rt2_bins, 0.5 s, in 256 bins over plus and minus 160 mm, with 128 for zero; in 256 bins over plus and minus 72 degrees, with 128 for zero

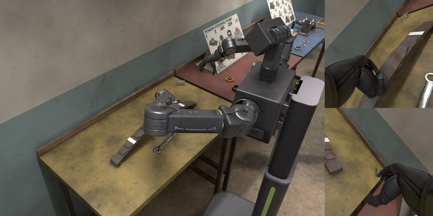R 433 -327 162, 0 0 -100, 99 10 0, 58, tips 12 4 105, 18 75 105, 4 74 105, -10 75 102, -23 76 91. L 495 106 105, 0 0 -100, -86 50 0, 9, tips 14 -24 90, 15 -54 91, 6 -36 62, -8 -34 55, -18 -33 50. Base. Camera -122 1065 1038, 42 -67 -61, -85 -53 1

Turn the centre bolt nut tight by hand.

0 128 128 128 128 128 128 72 128 128 128 128 128 128 128 128 128 128 128 128 128 128 128 127 128 127 128 128 128 255 130 115 121 131 140 120 128 128 125 128 129 126 129 128 126 128 128 128
